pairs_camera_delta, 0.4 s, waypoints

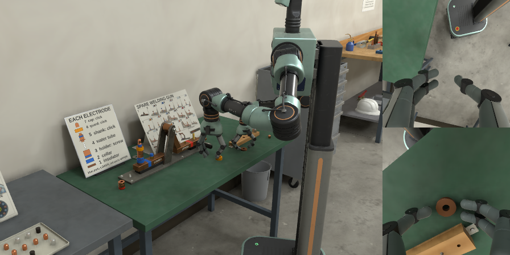R 295 117 2275, 1 93 36, -95 13 -30, 49, tips 0 -34 131, 12 32 131, -12 32 131. L 81 105 1614, 2 93 38, 90 14 -41, 29, tips 0 24 145, 12 -22 146, -12 -22 146. Base. Camera 940, -1 -93 -36

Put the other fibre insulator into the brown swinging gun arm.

R: position x=+0 y=+10 z=+4 rotation rx=+0.0 ry=-0.1 rz=+0.1 grip=-1 thumb thumb_x=+0 thumb_y=+0 thumb_z=-2 index index_x=+0 index_y=+0 index_z=+0 middle middle_x=+0 middle_y=+0 middle_z=-1 | L: grip=+1 thumb thumb_x=+0 thumb_y=+0 thumb_z=+0 index index_x=+0 index_y=+0 index_z=+0 middle middle_x=+0 middle_y=+0 middle_z=+0 | base forward=+0 left=+0 turn_left=+0.0
